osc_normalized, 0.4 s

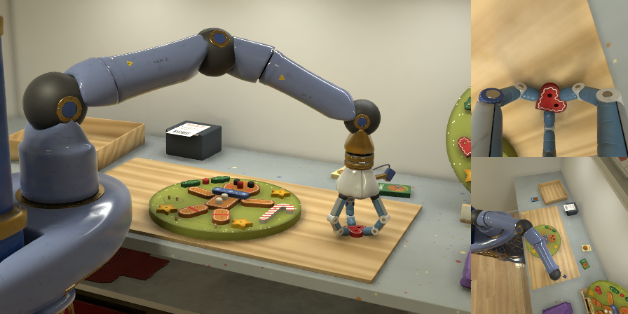R 463 -444 8, 0 0 -100, -87 -49 0, 33, tips 0 -25 132, 22 12 132, -21 12 132. Base. Camera -1009 -859 650, 86 41 -30, 43 -90 2

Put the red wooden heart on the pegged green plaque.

[-0.008, 0.030, 0.235, 0.010, -0.009, 0.028, 0.57, 0.000, 0.000, 0.000, 0.000, 0.000, 0.000, 0.000, 0.000, 0.000, 0.000, 0.000, 0.000]
